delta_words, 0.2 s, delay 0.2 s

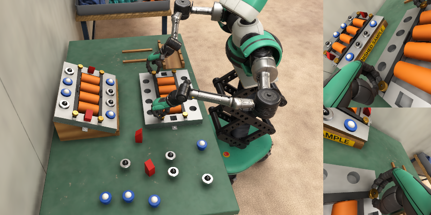R -43 1007 1323, 0 100 0, -91 0 41, 16, tips 9 31 124, 25 63 126, 6 61 125, -10 42 56, -22 42 51. L -5 1005 978, -2 100 -1, 91 1 -41, 0, tips 7 -46 118, 23 -64 125, 6 -54 122, -10 -42 56, -22 -42 51. Base. Camera 1061, 0 70 72, 100 0 0

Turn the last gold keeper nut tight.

R right 1 tipaway 0 open 6t499497500i500504500m500505500r500500500l500499501 L right 5 down 2 away 7 cw 1 tipright 1 open 15t502513504i500494500m500496500r501501501l501501501 B500500500
